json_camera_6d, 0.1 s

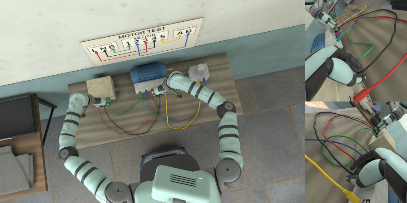R 37 -42 1460, 3 20 98, -98 20 -1, 12, tips 15 27 104, 19 52 105, 4 52 104. L -279 20 1455, 2 20 98, -98 21 -2, 14, tips 15 -26 104, 18 -54 106, 4 -53 105. Base. Camera 1485, -3 -21 -98
{"right": {"position": [0.037, -0.042, 1.460], "rotation": [0.199, 0.958, -0.206, -0.980, 0.201, -0.012], "gripper": 0.012, "thumb": [0.015, 0.027, 0.104], "index": [0.019, 0.052, 0.105], "middle": [0.004, 0.052, 0.104]}, "left": {"position": [-0.279, 0.020, 1.455], "rotation": [0.205, 0.957, -0.203, -0.979, 0.205, -0.018], "gripper": 0.014, "thumb": [0.015, -0.026, 0.104], "index": [0.018, -0.054, 0.106], "middle": [0.004, -0.053, 0.105]}, "base": [0.000, 0.000, 0.000]}

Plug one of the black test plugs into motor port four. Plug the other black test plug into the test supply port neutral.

{"right": {"position": [0.037, -0.042, 1.460], "rotation": [0.199, 0.958, -0.206, -0.980, 0.200, -0.012], "gripper": 0.008, "thumb": [0.013, 0.030, 0.104], "index": [0.018, 0.050, 0.106], "middle": [0.004, 0.050, 0.105]}, "left": {"position": [-0.279, 0.020, 1.455], "rotation": [0.204, 0.958, -0.203, -0.979, 0.205, -0.018], "gripper": 0.009, "thumb": [0.013, -0.029, 0.104], "index": [0.018, -0.049, 0.106], "middle": [0.004, -0.050, 0.105]}, "base": [0.000, 0.000, 0.000]}
